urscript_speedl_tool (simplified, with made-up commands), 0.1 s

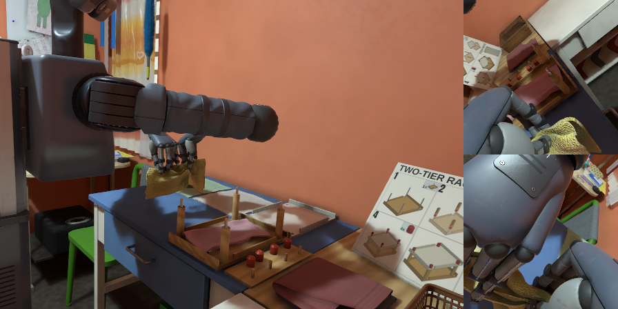R -141 259 1151, 5 100 -5, -69 8 72, 1, tips 15 31 123, 21 48 125, 4 46 125, -13 47 122, -27 49 109. L -219 260 1075, 6 100 -7, -69 9 72, 2, tips 16 -43 122, 21 -60 127, 4 -59 125, -13 -52 122, -28 -87 110. Base. Camera 432, 1 18 98, 100 -7 0

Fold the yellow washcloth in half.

right: speedl(in_tool([0.004, -0.093, 0.107, 0.22, 0.03, 0.00]), a=5)
right: rq_move(255)
right: set_thumb([0.000, 0.000, 0.000])
right: set_index([0.000, 0.000, 0.000])
right: set_middle([0.000, 0.000, 0.000])
right: set_ring([0.000, 0.000, 0.000])
right: set_little([0.000, 0.000, 0.000])
left: speedl(in_tool([0.005, -0.093, 0.104, 0.19, -0.02, 0.01]), a=5)
left: rq_move(255)
left: set_thumb([0.000, 0.000, 0.000])
left: set_index([0.000, 0.000, 0.000])
left: set_middle([0.000, 0.000, 0.000])
left: set_ring([0.000, 0.000, 0.000])
left: set_little([0.000, 0.000, 0.000])
set_base([0.000, 0.000, 0.00])
